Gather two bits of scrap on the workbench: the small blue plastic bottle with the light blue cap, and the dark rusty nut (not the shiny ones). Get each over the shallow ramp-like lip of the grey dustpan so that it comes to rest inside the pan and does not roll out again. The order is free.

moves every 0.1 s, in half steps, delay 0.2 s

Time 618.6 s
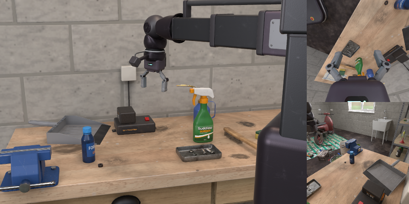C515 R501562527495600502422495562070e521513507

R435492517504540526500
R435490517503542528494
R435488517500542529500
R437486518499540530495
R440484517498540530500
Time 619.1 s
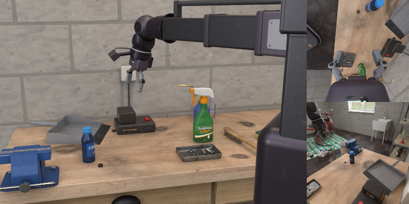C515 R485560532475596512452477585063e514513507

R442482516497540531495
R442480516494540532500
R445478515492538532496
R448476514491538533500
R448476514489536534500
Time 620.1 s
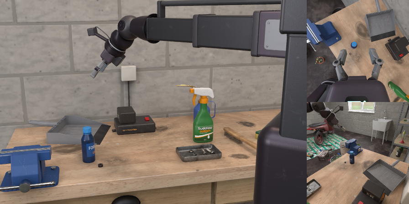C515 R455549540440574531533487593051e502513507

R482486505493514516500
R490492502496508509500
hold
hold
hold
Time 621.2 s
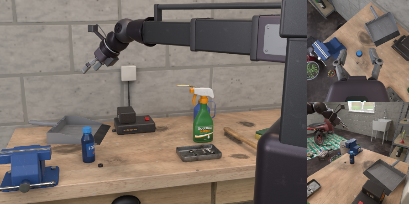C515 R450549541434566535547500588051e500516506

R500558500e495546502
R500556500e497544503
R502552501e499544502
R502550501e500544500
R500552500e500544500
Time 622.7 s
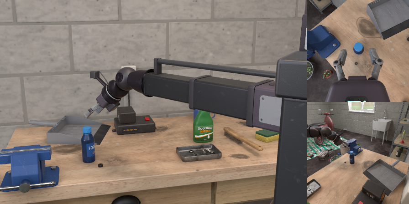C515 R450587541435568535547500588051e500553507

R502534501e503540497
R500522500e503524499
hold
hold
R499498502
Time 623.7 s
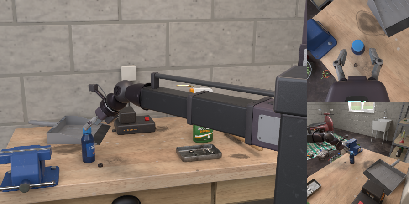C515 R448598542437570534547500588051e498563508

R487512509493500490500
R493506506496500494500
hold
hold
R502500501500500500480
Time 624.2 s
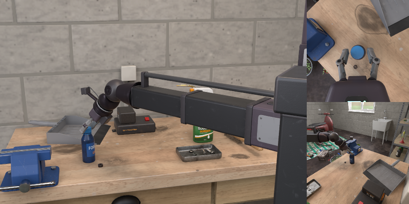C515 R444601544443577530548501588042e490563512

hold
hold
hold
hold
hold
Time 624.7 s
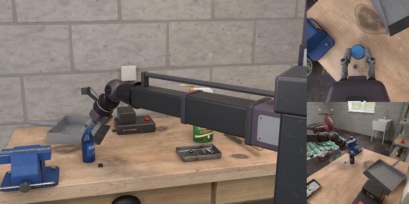C515 R445601544443577530548501588029e490563512

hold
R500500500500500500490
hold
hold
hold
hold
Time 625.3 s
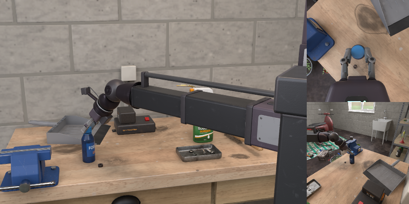C515 R445601544443577530548500588028e490563512

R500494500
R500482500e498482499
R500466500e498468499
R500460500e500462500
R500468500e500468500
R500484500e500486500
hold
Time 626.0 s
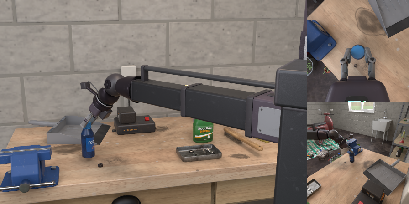C515 R445595544443577530548500588029e490558512

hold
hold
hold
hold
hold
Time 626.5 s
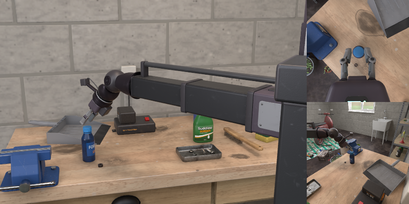C515 R444593544443577530548500588029e490556512

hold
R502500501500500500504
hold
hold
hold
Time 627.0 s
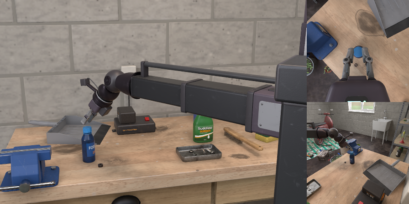C515 R445593544443577530548500588021e490556512

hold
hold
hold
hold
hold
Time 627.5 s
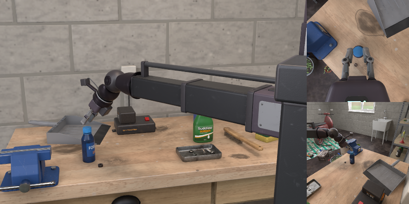C515 R445593544443577530548500588023e490556512

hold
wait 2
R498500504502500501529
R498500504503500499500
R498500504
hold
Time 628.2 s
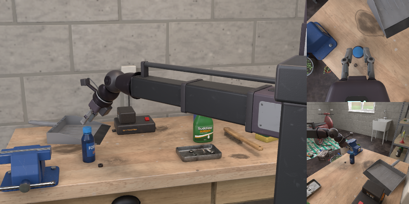C515 R444593545443576531548500588029e490556512

hold
hold
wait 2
R500504500
R500516500e500516500
R500532500e502532501
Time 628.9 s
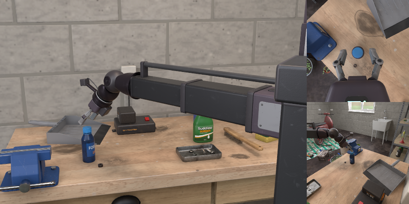C515 R444593545444577531548499588052e490556513

R500538500e502538501
R500532500e502532501
hold
hold
hold
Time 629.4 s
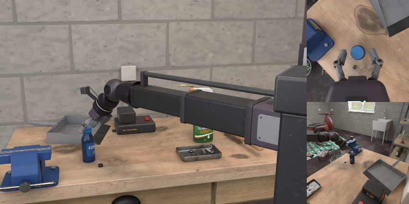C515 R444601545444577531548499588052e490563513

R502500501500500500471
hold
R500500500
hold
hold
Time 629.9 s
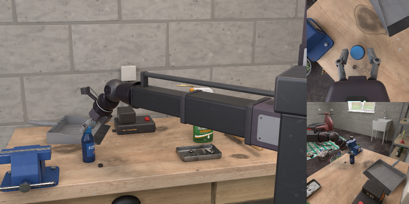C515 R444601545444577531548499588039e490563513

hold
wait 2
R500496500500500500490
R500482500e502484501
R500466500e502468501
R502458501e502460501
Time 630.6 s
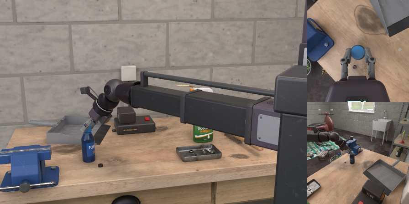C515 R444600545444577531548499588029e490563513

R502464501e502464501
R500478500e502478501
hold
hold
hold
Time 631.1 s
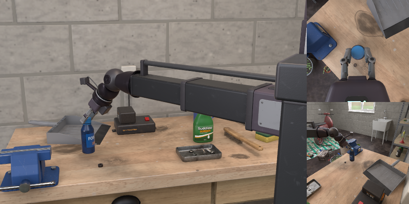C515 R444592545444577531548499588028e490555513

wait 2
R507498523501502503500
R513496548501506503500
R519496574503510503500
R521494589505512504500
R522494598505512504500
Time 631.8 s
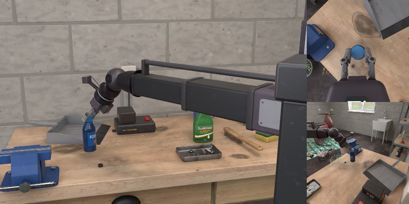C515 R446592550444576533549500587028e491555516

R519494599505512504500
R512494600503512503500
R499496598503512503500
R479496594502510501500
R456498583502506501500
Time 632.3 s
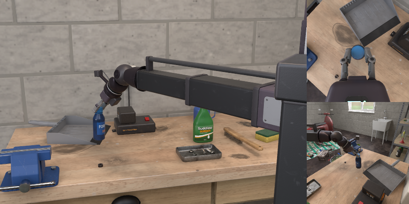C515 R451590575445573541558499581028e493555536

R433502566500502500500
R418504551496498498500
R407506535495496496500
R405506525495496496500
R416506517497496497500
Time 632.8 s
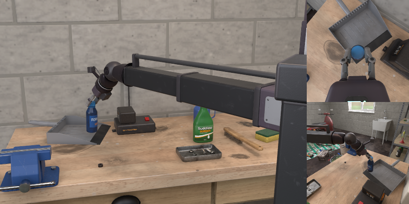C515 R438591596447573543562499579028e479555555

R430504514496496498500
R448502507496496498500
R465502504
R484500502
hold
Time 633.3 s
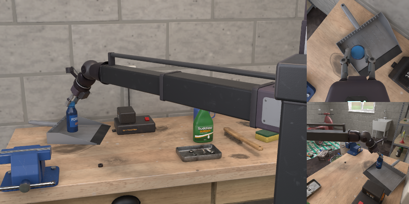C515 R417592601448576538559500581028e459555563

hold
hold
hold
R500504500
R500518500e499518502
R500532500e499532502
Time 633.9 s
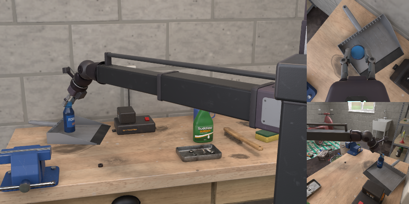C515 R415592601448576538559500581028e457555564

R499540502e501538503
R502532501e501532503
R502514501
hold
hold
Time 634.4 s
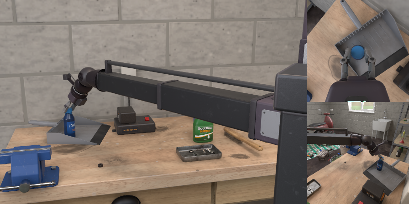C515 R415600601448576538559500581028e457562564

hold
hold
R500500500500500500523
hold
hold
hold
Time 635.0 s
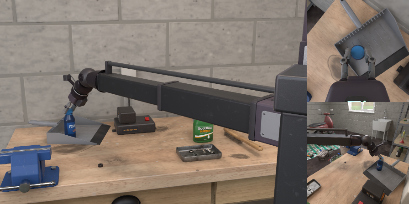C515 R415600601448576538559500581032e457562564

hold
hold
R505500494
R514500484500498500500
R527500470500496500500
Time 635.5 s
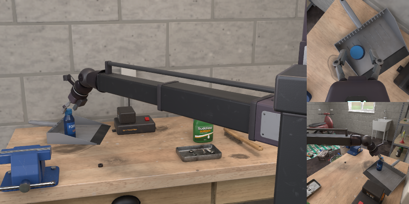C515 R415600601448576538559500581052e457562564

R538500456500496500500
R550498439499494502500
R557498423501492503500
R563498414501492503497
R563498410499492502500
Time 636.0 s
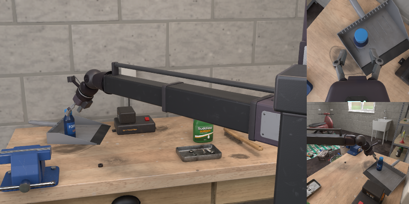C515 R422600591446576536556500583052e465562555

R564496408499490502497
R560496406501490503500
R557496407502490501500
R557498407501490503500
R557496407501490503497
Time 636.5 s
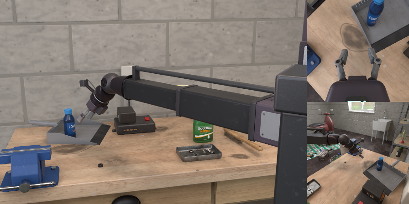C515 R440599564441574532548501588047e488562528

R556496405503490503500
R551494411503490503500
R545496424501492503500
R535496441501494503500
R525496459
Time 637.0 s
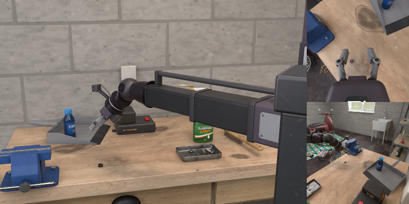C515 R454598542437572528541500591044e502563510

R515498476500498500500
R506500492500498500500
hold
hold
R500500500
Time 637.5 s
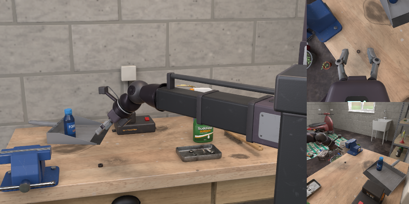C515 R460597532435571526537500593044e509562501

hold
R500508500e500508500
R500522500e500522500
R500538500e500536500
R500550500e497544501
R500560500e494546504
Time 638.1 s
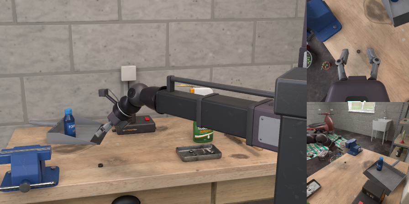C515 R460600532435571526537500593044e509564501

R500556500e497544503
R500554500e499544502
R502550501e500544500
R502552501e499544502
R500552500e499544502
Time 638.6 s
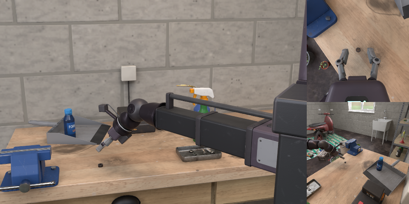C515 R460614532436573526537500593044e508577501

R500546500e500544500
R500534500e505540498
hold
hold
hold
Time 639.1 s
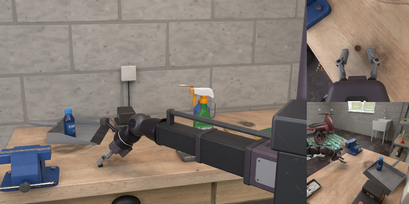C515 R460624532435571526537500593044e509589501

R500500500
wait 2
R494506504498500495500
R489514506496500489486
R486516507494500489500
R489514506496500489500
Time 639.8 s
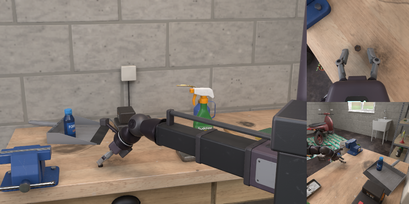C515 R459625532436572526537500593044e508589502

R492508503
hold
hold
R501500498498500499479
hold
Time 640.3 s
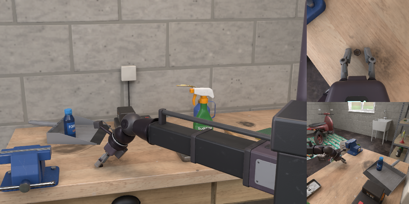C515 R457627533441577524537500593030e503590504

R500500500500500500500
R502498501
hold
hold
hold
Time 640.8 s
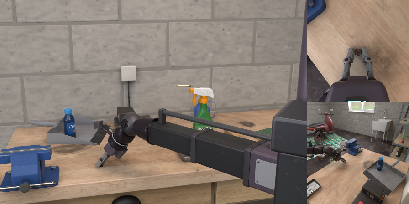C515 R457627533441578524537500593017e503590504

hold
R501492503502500505500
R503484508505502513500
R505474524509504519500
R505470546510506522500
R506476575508510517500
R505484596504512511500
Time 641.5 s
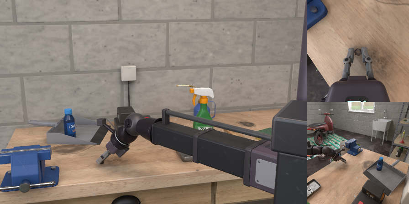C515 R457624535436571527539500592017e506590504

R502492606502514505500
R502498608502514501500
R495500608500514500500
R491500608500512500500
R485500605500512500500
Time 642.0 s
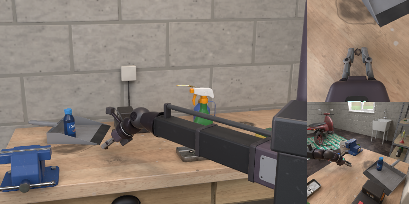C515 R458621560433564537548500588017e507590523

R480498603500512500500
R468498600500510500500
R460500598501510498500
R453500595501510498500
R444498589500508500500
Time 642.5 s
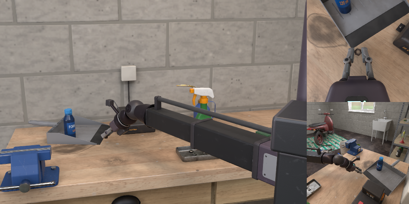C515 R453621588437564544557501582017e499590547

R436498583500506500500
R432500577500506500500
R435502565499506497500
R444506551495504496500
R458508534495502496500
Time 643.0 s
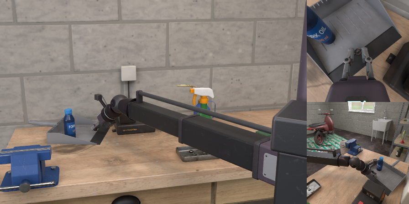C515 R438621612441565548563500578017e482590568

R472506523495502496500
R487502509
R497500503
hold
hold
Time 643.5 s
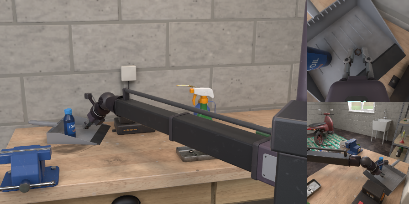C515 R428623621444568547565500576017e470590578

R500506500496498494500
R497514501493498490500
R497516501492500490500
R500514500493500490500
R502508501494500493500
R500504500497500497515
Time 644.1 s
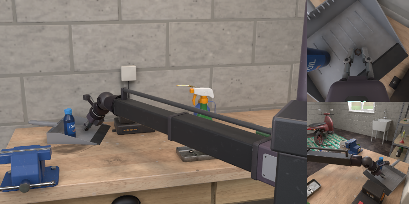C515 R428625621448573544564500576017e468590579

R500502500499500497500
hold
hold
hold
hold
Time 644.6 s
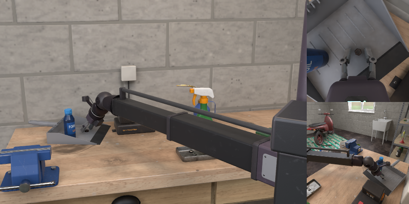C515 R428627621450576542564499577032e467590580

R500496500
R500486500e499486502
R500474500e500474500
R500460500e502464501
R500450500e503456499
R502440501e506454496
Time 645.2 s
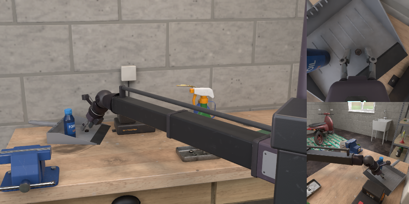C515 R428624621450576542564499577032e467587580

R502442501e505456498
R500444500e503456499
R500448500e500456500
R500446500e500456500
R500446500e500456500
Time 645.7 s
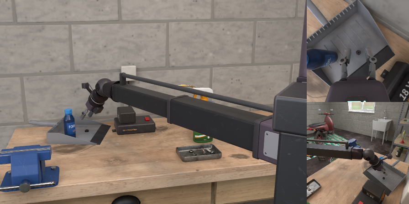C515 R428611621449575543564499576032e468574580

R500446500e500456500
R500448500e500456500
R500448500e500456500
R500448500e500456500
R500454500e499456502
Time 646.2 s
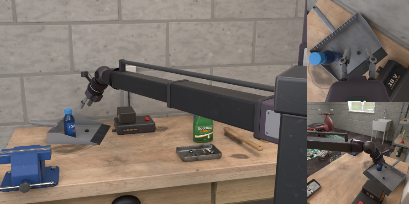C515 R428598621449575543564499577032e468562580

R500466500e496462505
R500482500e497480503
hold
hold
hold
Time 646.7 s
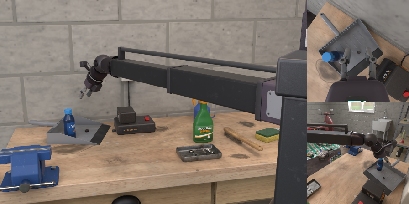C515 R428589621450576542564499577032e467552580

hold
hold
hold
hold
hold
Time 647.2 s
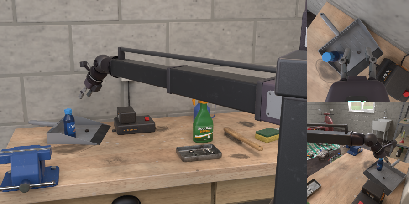C515 R428589621450576542564499577032e467552580

hold
hold
hold
hold
hold
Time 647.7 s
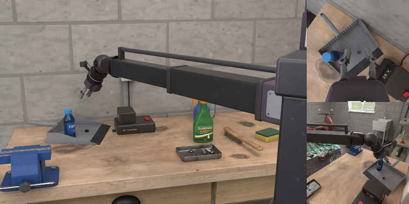C515 R428589621450576542564499577032e467552580

done
